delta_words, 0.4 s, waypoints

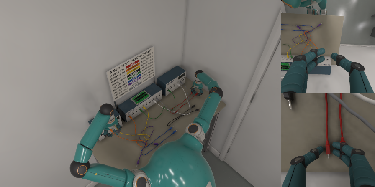R 385 1438 1289, 1 100 2, -68 -1 73, 22, tips 0 -20 145, 12 19 146, -12 19 147. L -245 1084 687, -4 100 4, -79 0 -62, 16, tips 0 17 145, 12 -16 146, -12 -16 146. Base. Camera 2305, -6 74 68, 100 8 0

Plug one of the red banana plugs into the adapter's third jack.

R down 4 close 6t500504500i500496500m500495500 L right 0 open 1t500499500i500501500m500500500 B500500500
